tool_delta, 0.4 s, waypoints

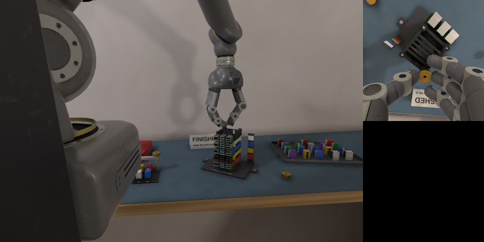R 143 157 670, 0 100 -1, -100 0 -7, 18, tips 0 -19 175, 30 14 176, 0 22 179, -30 13 176. Base. Camera 310, -1 23 97, 100 4 0

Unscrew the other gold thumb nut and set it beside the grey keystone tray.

R500501492500499456485t500509497i500500500m500489497r500500500 B500500500
